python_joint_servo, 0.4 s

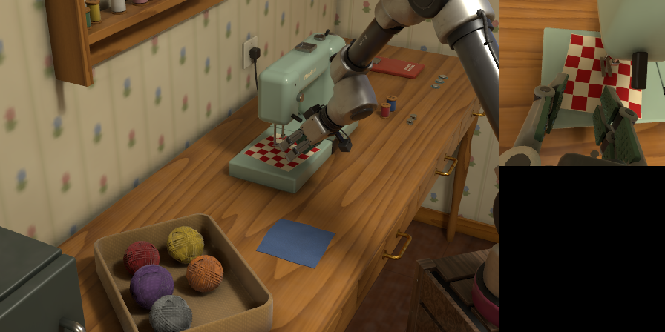R joints 79 40 99 94 12 -108, 443 -749 863, 33 -59 -73, -88 -48 -1, 45. Camera 995 695 1678, -25 -83 -49, -96 29 0
arm.servo_j([1.381, 0.696, 1.735, 1.649, 0.210, -1.878])
arm.gripper.move(0.045)

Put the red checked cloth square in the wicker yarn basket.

arm.servo_j([1.375, 0.716, 1.713, 1.646, 0.206, -1.871])
